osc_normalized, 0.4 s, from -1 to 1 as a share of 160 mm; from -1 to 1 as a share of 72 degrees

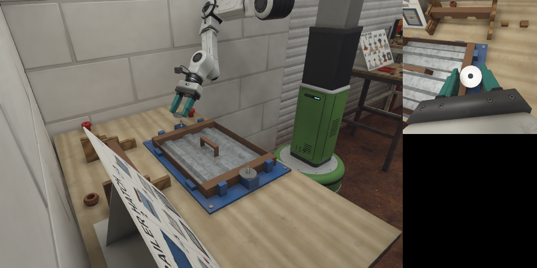R 680 -114 105, 67 23 -70, 33 -94 0, 49. Base. Camera 1095 696 493, -47 -74 -48, -83 55 -4

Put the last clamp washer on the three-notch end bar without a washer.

[-0.004, 0.009, -0.076, 0.000, 0.000, 0.000, 0.17, 0.000, 0.000, 0.000]
